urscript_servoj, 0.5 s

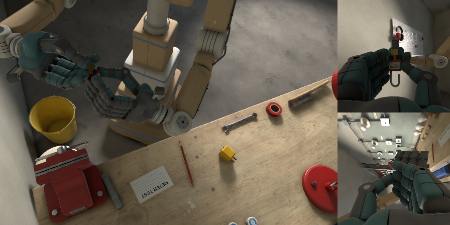R joints 31 13 72 109 -85 100, 568 -17 1184, -1 99 10, 1 10 -99, 0, tips 0 -13 179, 43 7 183, 14 7 183, -14 7 183, -43 7 183. L joints 29 10 56 123 -87 -10, 570 32 1142, 7 -93 37, -100 -8 -3, 32, tips 0 33 180, 43 -25 183, 14 -25 183, -14 -25 183, -43 -25 183. Torso joints 663. Camera 916 290 1707, -51 -7 -86, -34 93 13
servoj([0.5380, 0.2273, 1.2480, 1.9004, -1.4793, 1.7458]) # right
rq_move(255) # right
set_thumb([0.000, -0.013, 0.179]) # right
set_index([0.043, 0.007, 0.183]) # right
set_middle([0.014, 0.007, 0.183]) # right
set_ring([-0.014, 0.007, 0.183]) # right
set_little([-0.043, 0.007, 0.183]) # right
servoj([0.4981, 0.1709, 0.9755, 2.1519, -1.5100, -0.1808]) # left
rq_move(202) # left
set_thumb([0.000, 0.033, 0.180]) # left
set_index([0.043, -0.025, 0.183]) # left
set_middle([0.014, -0.025, 0.183]) # left
set_ring([-0.014, -0.025, 0.183]) # left
set_little([-0.043, -0.025, 0.183]) # left
set_torso([0.663])

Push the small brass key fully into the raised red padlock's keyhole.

servoj([0.5503, 0.2282, 1.2250, 1.9000, -1.4881, 1.7793]) # right
set_thumb([0.000, 0.011, 0.166]) # right
set_index([0.043, -0.004, 0.178]) # right
set_middle([0.014, -0.004, 0.178]) # right
set_ring([-0.014, -0.004, 0.178]) # right
set_little([-0.043, -0.004, 0.178]) # right
rq_move(227) # left
set_thumb([0.000, 0.009, 0.172]) # left
set_index([0.043, -0.014, 0.180]) # left
set_middle([0.014, -0.012, 0.178]) # left
set_ring([-0.014, -0.012, 0.178]) # left
set_little([-0.043, -0.013, 0.180]) # left
